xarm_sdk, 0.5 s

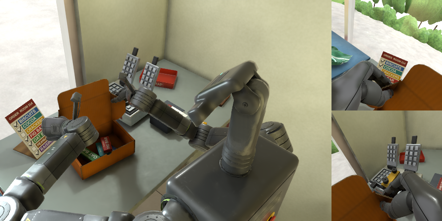R 615 -89 192, 66 38 -65, 50 -87 0, 2, tips 15 35 124, 21 51 125, 4 52 125, -13 52 122, -28 52 110. L 626 144 191, 68 -45 -57, -55 -83 0, 0, tips 16 -38 124, 22 -52 126, 4 -51 125, -12 -50 122, -27 -49 109. Base. Camera -142 413 870, 53 -57 -63, -68 -73 8
right.set_servo_cartesian([615.4, -89.3, 191.6, 179.9, -49.8, 29.9])
right.set_gripper_position(17)
right.move_thumb(14.9, 34.8, 124.2)
right.move_index(20.8, 51.4, 125.4)
right.move_middle(3.6, 52.0, 125.3)
right.move_ring(-13.1, 52.2, 122.1)
right.move_little(-28.5, 52.0, 109.8)
left.set_servo_cartesian([626.1, 143.5, 190.9, -179.6, -55.0, -34.0])
left.set_gripper_position(0)
left.move_thumb(15.6, -37.9, 124.2)
left.move_index(21.6, -51.5, 125.6)
left.move_middle(4.1, -50.9, 125.1)
left.move_ring(-12.3, -49.8, 122.1)
left.move_little(-27.2, -49.1, 109.3)
base.move(0.0, 0.0, 0.0)

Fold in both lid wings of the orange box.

right.set_servo_cartesian([615.9, -99.4, 196.7, 180.1, -49.7, 50.6])
right.set_gripper_position(333)
right.move_thumb(14.8, 17.1, 124.2)
right.move_index(20.9, 73.2, 125.7)
right.move_middle(3.6, 71.8, 125.2)
right.move_ring(-12.5, 71.6, 122.0)
right.move_little(-27.5, 78.8, 108.8)
left.set_servo_cartesian([627.5, 146.1, 190.4, -180.1, -55.2, -44.1])
left.move_thumb(16.3, -52.6, 118.6)
left.move_index(20.7, -44.4, 122.4)
left.move_middle(4.4, -46.7, 123.1)
left.move_ring(-11.9, -46.6, 120.9)
left.move_little(-27.5, -49.0, 109.2)
